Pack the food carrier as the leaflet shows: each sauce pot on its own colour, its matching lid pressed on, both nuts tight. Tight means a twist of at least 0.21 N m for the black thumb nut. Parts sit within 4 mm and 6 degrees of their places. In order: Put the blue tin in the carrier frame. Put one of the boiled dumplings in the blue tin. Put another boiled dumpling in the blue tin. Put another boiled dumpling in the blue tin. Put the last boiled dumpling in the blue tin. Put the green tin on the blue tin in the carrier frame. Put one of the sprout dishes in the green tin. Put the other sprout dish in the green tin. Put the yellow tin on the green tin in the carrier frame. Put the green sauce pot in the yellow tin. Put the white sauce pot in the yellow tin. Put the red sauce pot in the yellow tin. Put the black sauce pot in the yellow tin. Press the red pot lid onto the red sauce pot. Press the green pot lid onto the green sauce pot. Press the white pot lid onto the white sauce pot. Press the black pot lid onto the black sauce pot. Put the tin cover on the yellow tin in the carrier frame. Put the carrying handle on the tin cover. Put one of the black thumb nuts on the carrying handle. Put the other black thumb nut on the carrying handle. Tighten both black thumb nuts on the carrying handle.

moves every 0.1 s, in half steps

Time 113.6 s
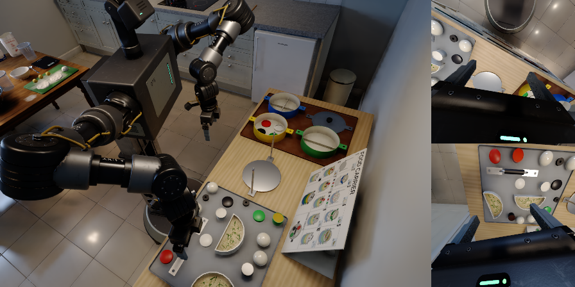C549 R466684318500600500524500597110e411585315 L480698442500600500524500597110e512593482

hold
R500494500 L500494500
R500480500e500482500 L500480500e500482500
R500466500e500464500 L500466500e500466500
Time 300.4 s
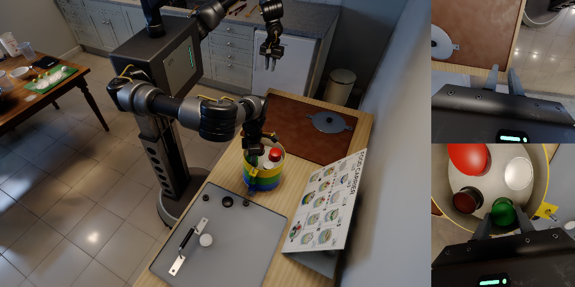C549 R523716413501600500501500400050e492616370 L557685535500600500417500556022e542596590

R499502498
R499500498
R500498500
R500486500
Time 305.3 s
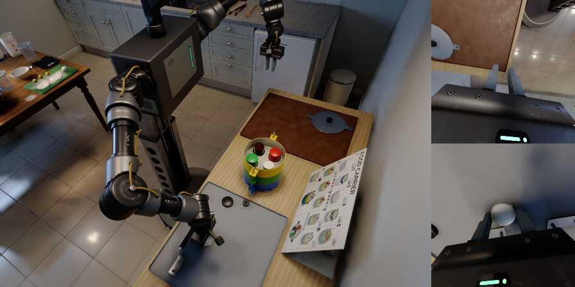C549 R470753340500600500451500413050e427640329 L558685535500600500417500556022e542595590

R500446500
R499420502
R503400503
R511390512502502501500e487442494
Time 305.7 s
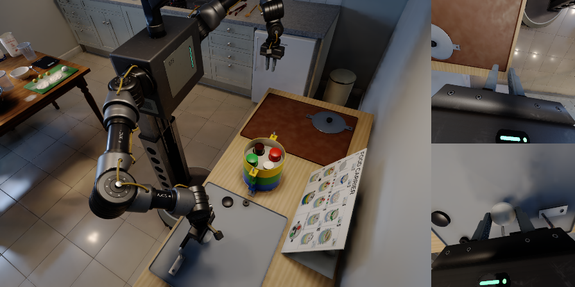C549 R470741340500600500451500413050e422633328 L558685535500600500417500556022e542595590

R531398528502506501500
R552414549501512502500
R571434565499516502500
R581444572499518502500
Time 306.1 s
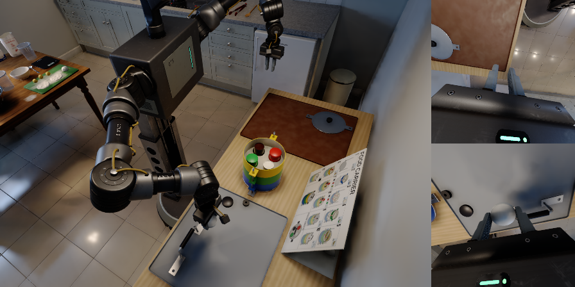C549 R479721349500600500445500416050e429624328 L557685535500600500417500556022e542596590

R582450574500518500500
R582450574500516500500
R578452573500516500500e597464537
R580452576500518500500e599448546
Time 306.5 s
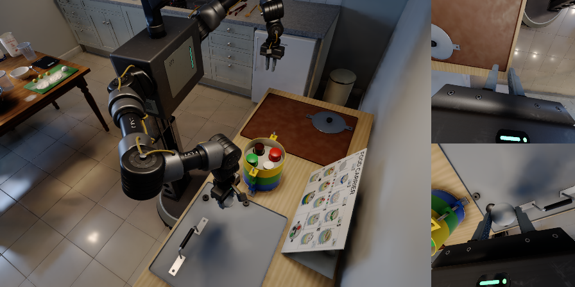C549 R495711363500600500436500423050e448619334 L558685535500600500417500556022e542595590

R582450574500518500500e597448554
R582454576502518501500e591448560
R584456577502518501500e587450565
R582464574500518500500e582460568
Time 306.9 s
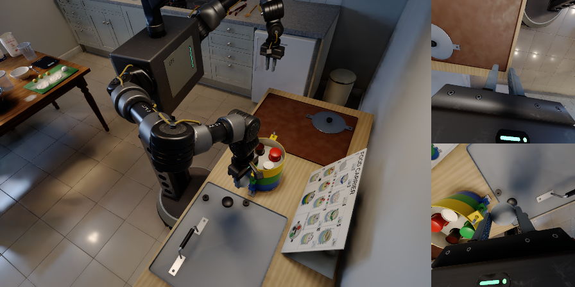C549 R512702378500600500426500432050e466608345 L558685535500600500417500556022e542595590

R586472577500518500500
R586482577501518498500
R586492577501518498500
R580498574501518498500
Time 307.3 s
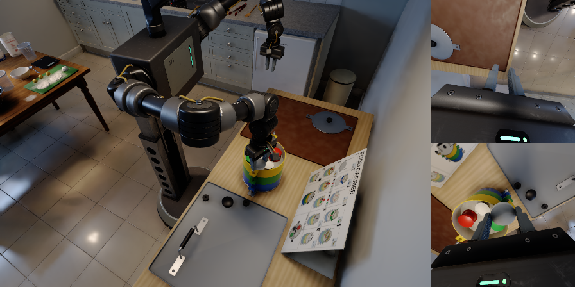C549 R526698392500600500419500441050e482606360 L558685535500600500417500556022e542595590

R565506561500514500500
R544510542500510500500
R523514521
R508514507
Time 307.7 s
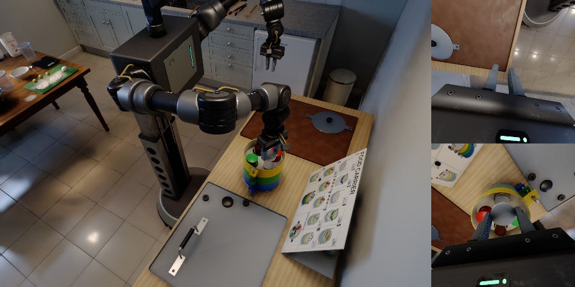C549 R539699403499600500414500449050e491609371 L558685535500600500417500556022e542595590

R501510498
hold
hold
hold
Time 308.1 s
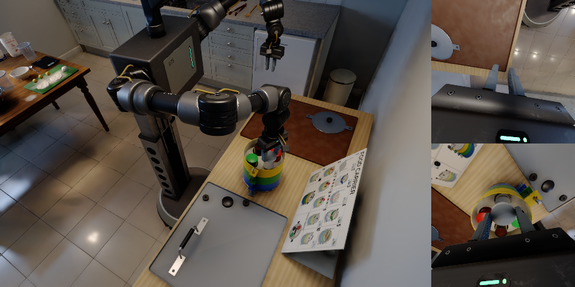C549 R539701403500600500414500449050e491610371 L558685535500600500417500556022e542595590

hold
hold
R500508500
R500520500
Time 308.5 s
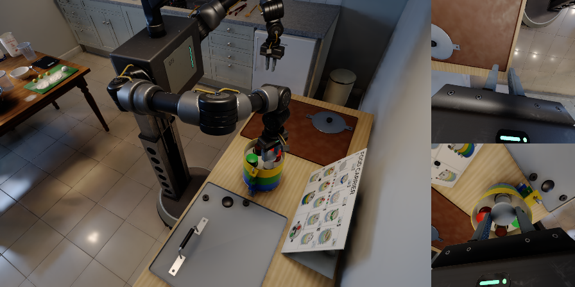C549 R539701403500600500414500448050e491610371 L558685535500600500417500556022e542595590

R500540500
R500554500
R500556500
R500546500
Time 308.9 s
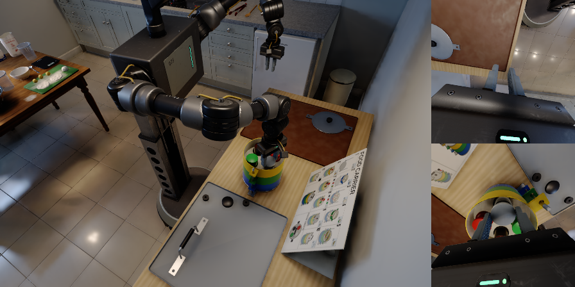C549 R539709403500600500414500448050e493617372 L558685535500600500417500556022e542595590

R500536500
R498530499e503514503
R498522499
R500516500
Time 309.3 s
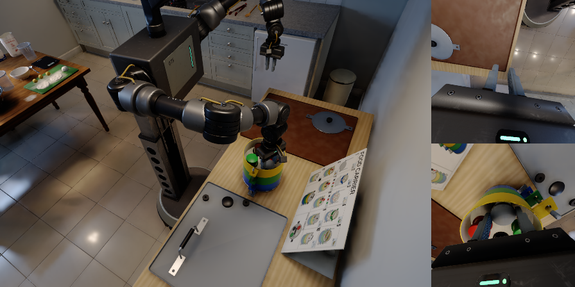C549 R539716403500600500414500448050e493620372 L557685535500600500417500556022e542595590

R500516500
R500516500500500500500
hold
hold
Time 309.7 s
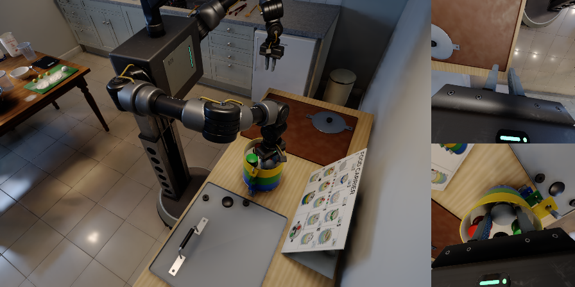C549 R539716403500600500414500449050e494620372 L557685535500600500417500556022e542595590

hold
R500508500500500500510
R500502500500500500509
R500500500
R500496500
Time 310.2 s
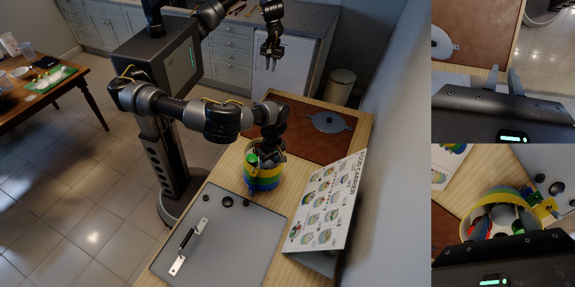C549 R539716403500600500414500449059e494620372 L558685535500600500417500556022e542595590

R498484499
R496470499
R494446498500502500500
R489428495
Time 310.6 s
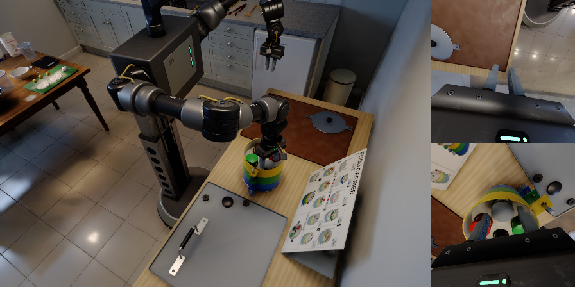C549 R539711403501600500414500449059e493616371 L558685535500600500417500556022e542595590

R461430482502506501500
R432446468500512500500e449446445
R405470455499516502500e438452436
R393490452499518502500e431472430
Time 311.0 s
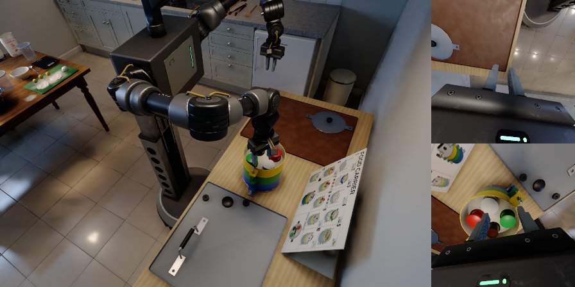C549 R527699398501600499411500455059e484606362 L558685535500600500417500556022e542595590

R389514451501518502500e426500424
R397536453502516501500
R415566462502514501500
R434590470499512502500
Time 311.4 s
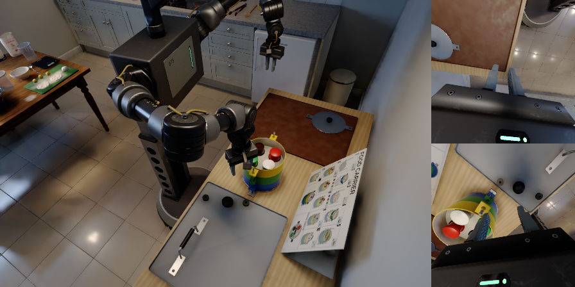C549 R507706389501600500406501465059e470609348 L557685535500600500417500556022e542595590

R448608478499508502500
R456614481499506502500
R461612482500506500500
R463604483500506500500
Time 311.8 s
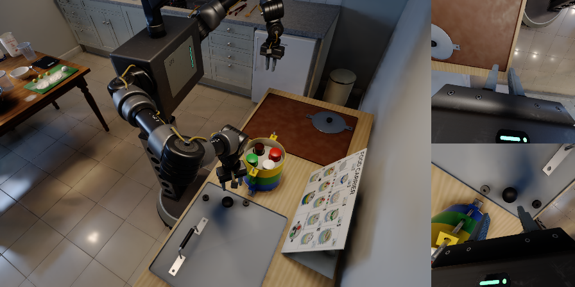C549 R498728385499600500405499470059e467626344 L558685535500600500417500556022e542595590

R470588487501506498500
R478568491
R489542495
R496524499
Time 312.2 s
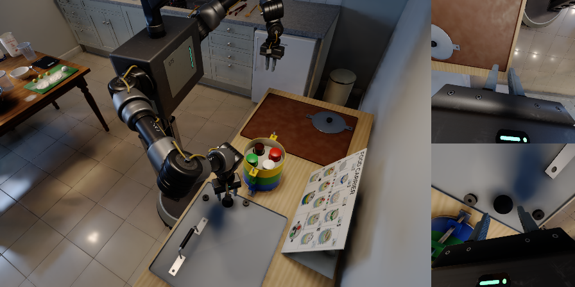C549 R493742382500600500404500473059e464637342 L558685535500600500417500556022e542595590

R500510500
hold
hold
hold
R500512500500500500503
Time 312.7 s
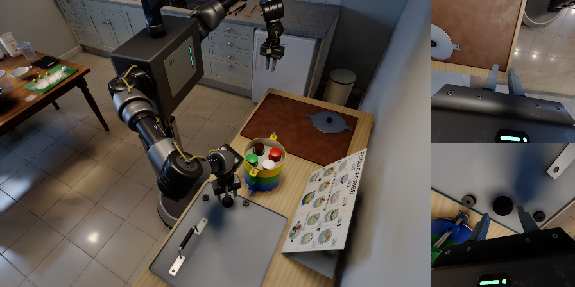C549 R493743382500600500404500473059e464638342 L558685535500600500417500556022e542595590

R500524500
R500540500
R500546500
R500540500
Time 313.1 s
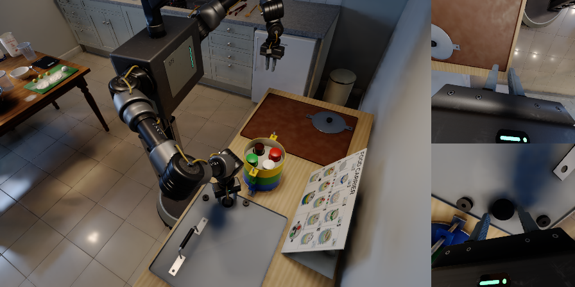C549 R493750383500600500404500473059e464643344 L558685535500600500417500556022e542595590

R500524500
R500510500
hold
hold
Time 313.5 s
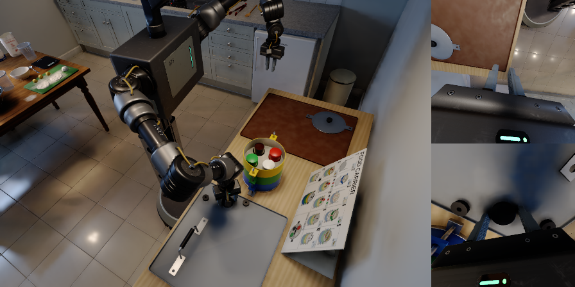C549 R493753383500600500404500473062e464645344 L558685535500600500417500556022e542595590

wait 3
R500500500500500500460
R500500500500500500460
R500500500500500500460
R500500500500500500460
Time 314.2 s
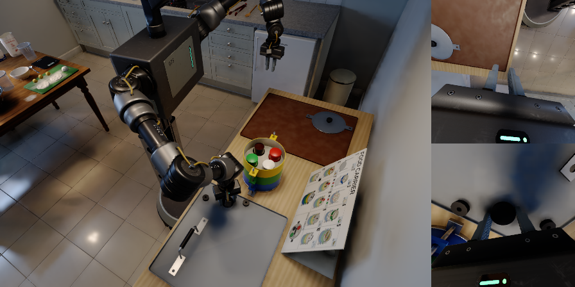C549 R493753383500600500404500473050e464645344 L558685535500600500417500556022e542595590

R500500500500500500490
R500498500500500500490
R500494500500500500490
R500482500
R501462502
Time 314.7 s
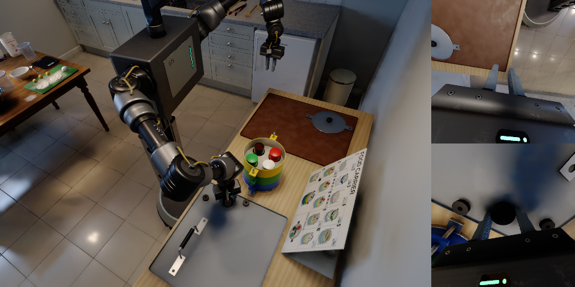C549 R494752383500600500404500473050e464645344 L558685535500600500417500556022e542595590

R505438506e507452496
R513416514
R520404525
R528396533
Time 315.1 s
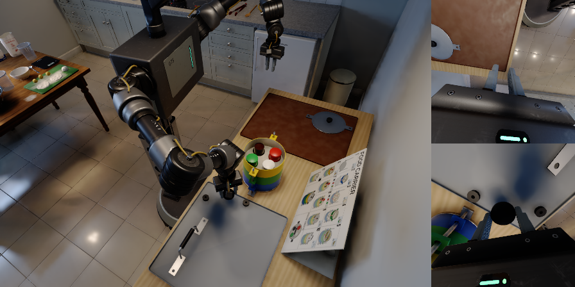C549 R496737385501600500404501473050e466634344 L558685535500600500417500556022e542595590

R529394536499500502500
R530394538
R530398538e533420530
R535400544
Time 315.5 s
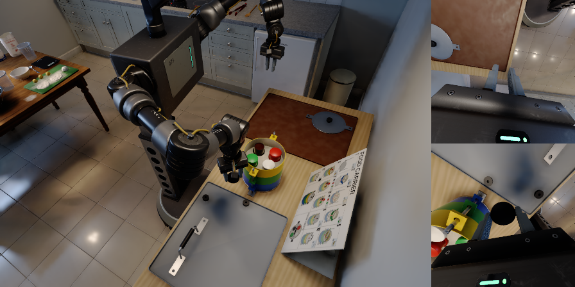C549 R502716392500600500404500473050e472619348 L558685535500600500417500556022e542595590

R543408552
R552426563
R562442573e556452571
R568462581e562454585
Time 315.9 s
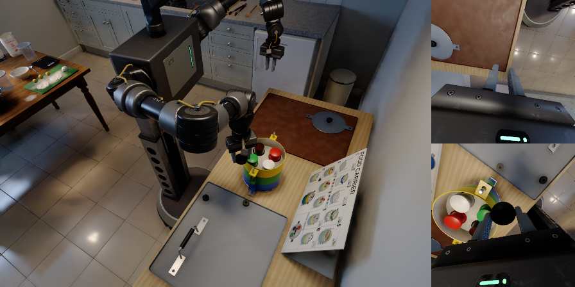C549 R511700404500600500404500473050e481607358 L558685535500600500417500556022e542595590

R572478588e565468592
R572490588e562486593
R569498585e555500589
R561504570
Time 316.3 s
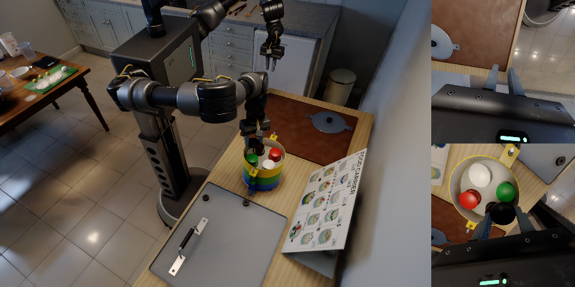C549 R524698419499600500404499473050e493603377 L558685535500600500417500556022e542595590

R545510553
R528514531
R513514514
R503512503
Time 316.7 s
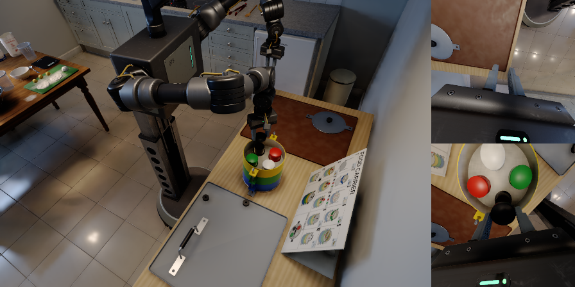C549 R533700429500600500404500473050e498606385 L558685535500600500417500556022e542595590

hold
hold
hold
R500508500
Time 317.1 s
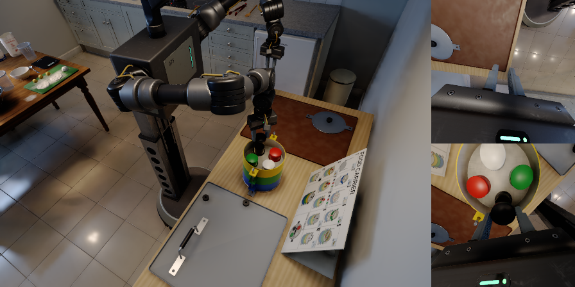C549 R533701429500600500404500473050e498606385 L558685535500600500417500556022e542595590

R500520500
R498540499
R498554499
R498556499
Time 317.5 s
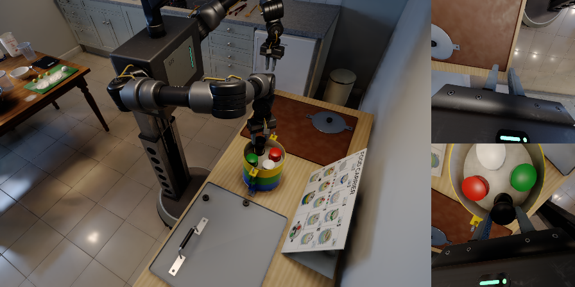C549 R532708429500600500404500473050e499611386 L558685535500600500417500556022e542595590

R501546498
R501536498
R498530501
R499522502
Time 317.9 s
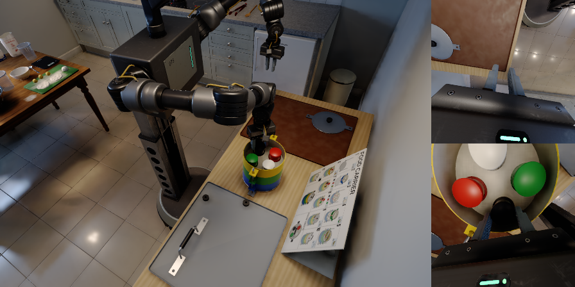C549 R532715429500600500404500473050e500617386 L558685535500600500417500556022e542595590

R500518500
hold
hold
R501516498
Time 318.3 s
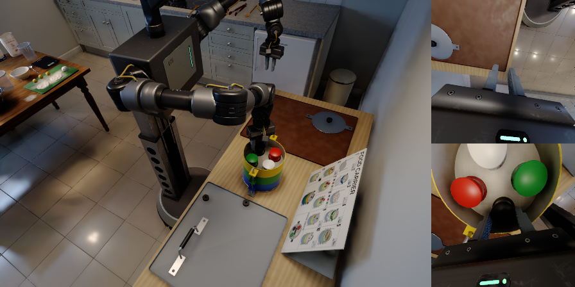C549 R532716429501600500404500473050e500618386 L557685535500600500417500556022e542595590

hold
hold
R499508498500500500510
R499502498
R501500498
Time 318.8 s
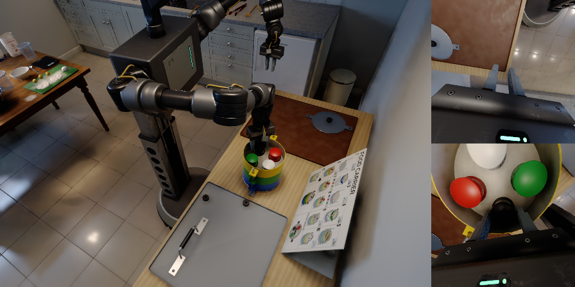C549 R532716429500600499404500472060e500618386 L557685535500600500417500556022e542596590

R500494500
R498484501
R498472501
R500450500e494458498
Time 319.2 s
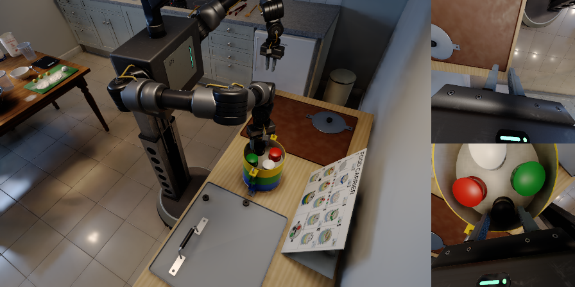C549 R532714429500600500404500473060e500616386 L558685535500600500417500556022e542595590

R500434500e492446500
R500430500
R498442499
R500458500
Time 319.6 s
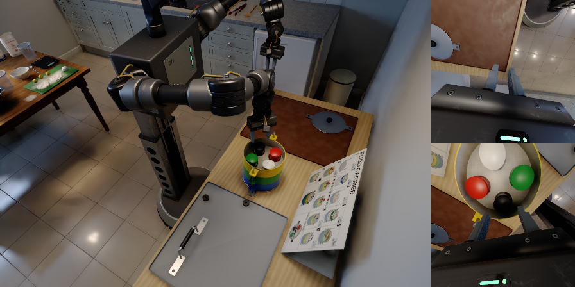C549 R532701429501600500404500472060e498606385 L558685535500600500417500556022e542595590

R501476498
hold
R500498500
hold
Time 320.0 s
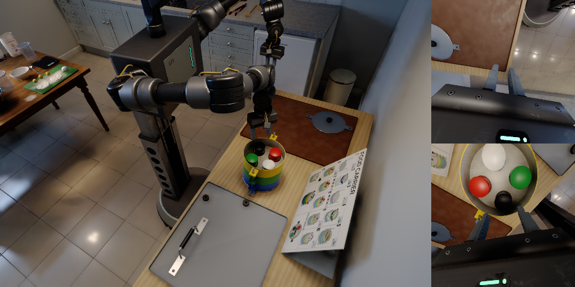C549 R533698429500600500404500473060e498604385 L558685535500600500417500556022e542595590

hold
hold
B500500497
B500500488
B500500474
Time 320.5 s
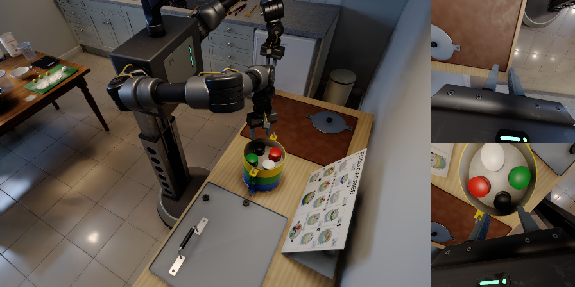C549 R532698428500600500404500474060e496604384 L558685534500600500418500557022e543595589

R499500496 B500500460
L500498494 B500500447
R498500493 B500500437
R497500495 L500498494 B500500429
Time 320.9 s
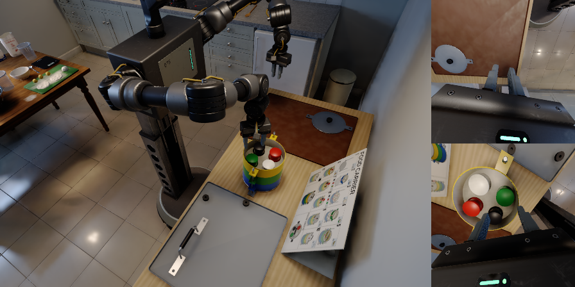C549 R522698414500600500401500487060e481604375 L563685514500600500426500568022e556595571

R497500497500502500500 L499500498 B500500424
B500500421
L498500499 B500500420
B500500423
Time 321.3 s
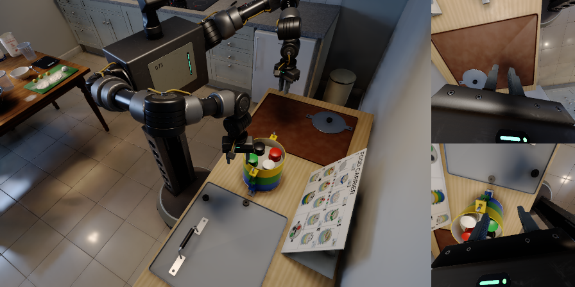C549 R503698393500600500401500510060e455604365 L566685483500600500443500582022e571595540

B500500428
B500500436
B500500445
L501500504 B500500457
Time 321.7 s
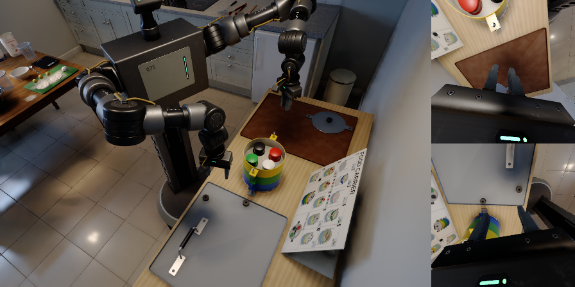C549 R484698380500600500404500529060e431604362 L562685456500600500459500591022e578595511

R503500503 B500500471
L503500505 B500500486
R505500504500498500500 L503500505
R503498503
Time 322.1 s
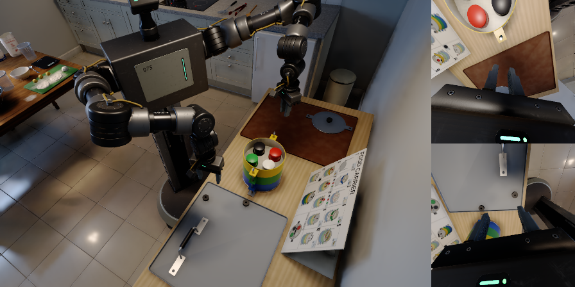C549 R478698377500600500406500534060e425604362 L560685449500600500464500593022e579595503

hold
hold
hold
hold
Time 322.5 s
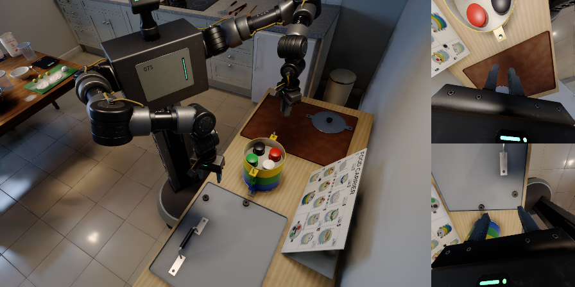C549 R479698378500600500406500533060e425604362 L560685449500600500464500593022e579595503

hold
hold
R490498497 L505506504500494500523
R477496493 L510516507500486500500
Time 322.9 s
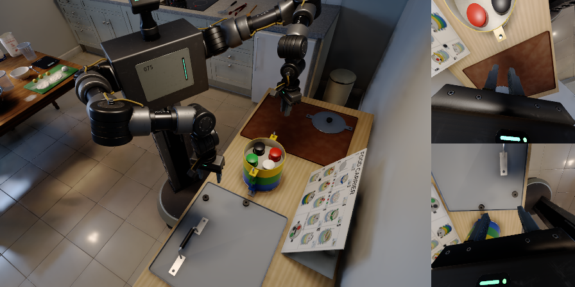C549 R479698378500600500406500533060e425604361 L561685450500600500463500593026e580596504

R452494486 L517528511500474500500
R433490480 L523538515500466500500
R412486474 L528544519500460500500
R400484471 L529546521500458500500
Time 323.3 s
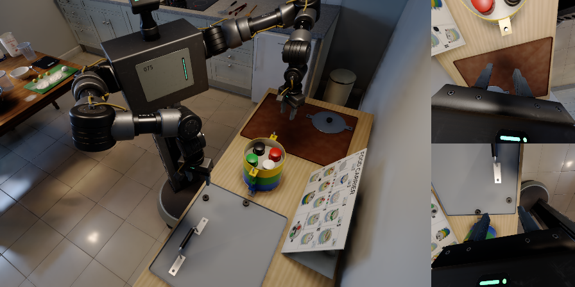C549 R469696375500600500406500533060e413603356 L564691452500600500447500585045e581601507

R391484468e396482469 L529548521500458500500
R390486470e393482475 L530548519501458498500e508542521
R390484470e391484482 L530548519501458498500
R392486470e387490486 L532546520498458499500
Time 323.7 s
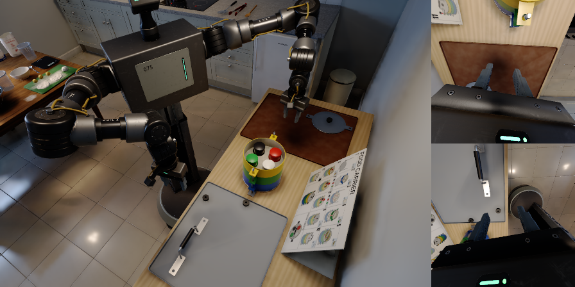C549 R445693368501600500406501533060e392599351 L571702456500600501423500563045e583609510

R393484468e387490494 L532546520498458499500
R393484468e385492500 L531546522500458500500e504542522
R391484468e383496507 L529548521501458498500
R393484468e381498513 L529548521500458500500
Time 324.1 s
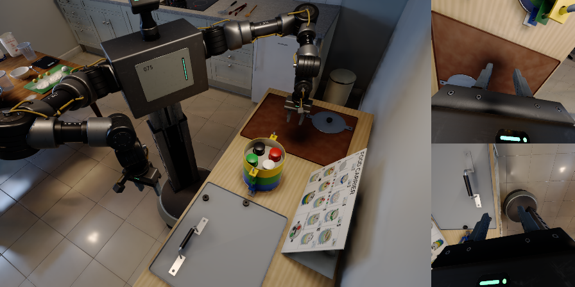C549 R426690362501600500406501533060e368598350 L577710460499600500409499542045e584616515

R393486468e384502520 L530546517498460499500e498536520
R394484469e388502527 L530546519500458500500
R398484472e396492536 L531546522501458498500
R404486474e407492539 L532546520499458498500e498532514
